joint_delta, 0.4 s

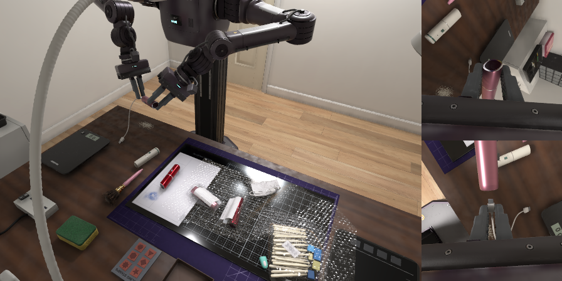R joints 106 19 -105 97 -60 8 -73, 497 46 204, 14 29 -95, 90 -43 0, 9. L joints 87 72 -94 117 -35 -1 -2, 546 157 230, 52 -56 -65, 47 -45 76, 26. Torso joints 699. Camera 1142 709 716, -68 -38 -63, -50 87 1

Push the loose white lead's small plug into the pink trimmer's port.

R503478503477490510508491 L500500500500500500500475
